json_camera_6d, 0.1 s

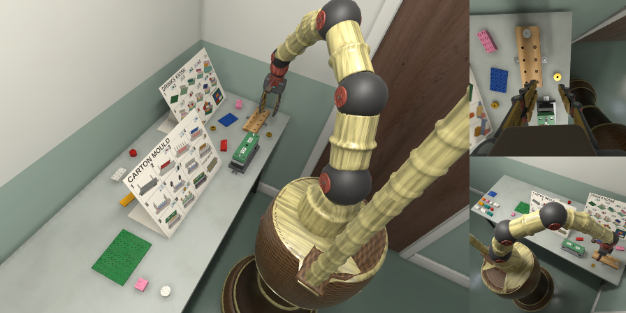R 163 -225 1337, -10 65 75, 90 39 -21, 50. Base. Camera 993, 11 -65 -75
{"arm": {"position": [0.163, -0.225, 1.337], "rotation": [0.433, -0.650, 0.625, 0.895, 0.391, -0.214], "gripper": 0.050}, "base": [0.000, 0.000, 0.000]}

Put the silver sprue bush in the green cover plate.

{"arm": {"position": [0.166, -0.263, 1.373], "rotation": [0.442, -0.650, 0.619, 0.891, 0.400, -0.216], "gripper": 0.037}, "base": [0.000, 0.000, 0.000]}
